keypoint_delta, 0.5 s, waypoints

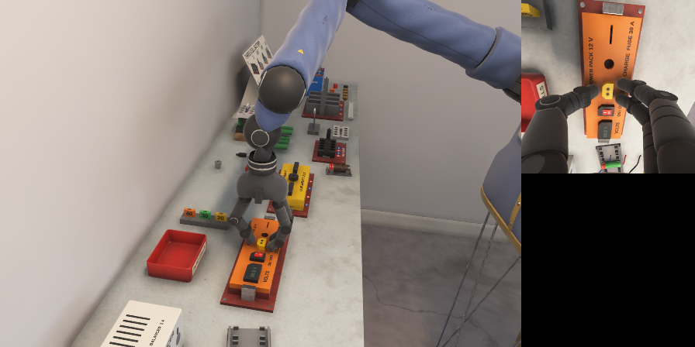R 26 609 827, 4 100 -1, 98 -4 -18, 28, tips 0 -27 176, 15 24 178, -15 24 178. Base. Camera 670, 2 47 88, 100 -4 0

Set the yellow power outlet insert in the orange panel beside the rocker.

R517486497491500502500502500t500498501i500501500m500501500
